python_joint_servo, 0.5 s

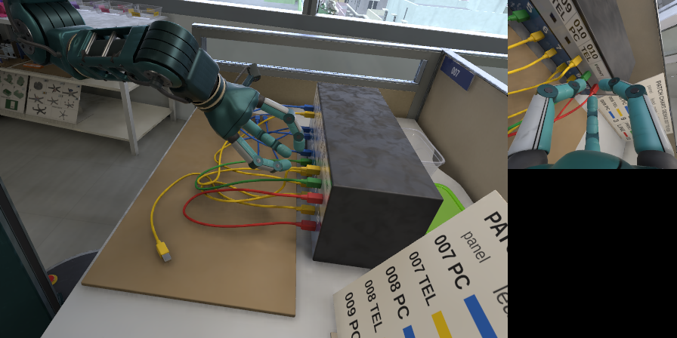R joints 69 3 98 44 -88 21, 364 -366 167, 61 -56 -56, -38 -83 42, 25, tips 0 -20 153, 18 10 153, -18 11 152. Torso joints 762. Base. Camera 35 -687 442, 52 64 -57, 81 -59 7
arm.servo_j([1.196, 0.053, 1.717, 0.776, -1.541, 0.363])
arm.gripper.move(0.025)
arm.move_thumb(0.000, -0.020, 0.153)
arm.move_index(0.018, 0.010, 0.153)
arm.move_middle(-0.018, 0.011, 0.152)
torso.move(0.762)
base.move(0.000, 0.000, 0.000)

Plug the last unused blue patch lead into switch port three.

arm.servo_j([1.214, 0.045, 1.726, 0.779, -1.554, 0.350])
arm.move_thumb(0.000, -0.020, 0.152)
arm.move_middle(-0.017, 0.011, 0.152)
base.move(0.005, 0.000, 0.000)
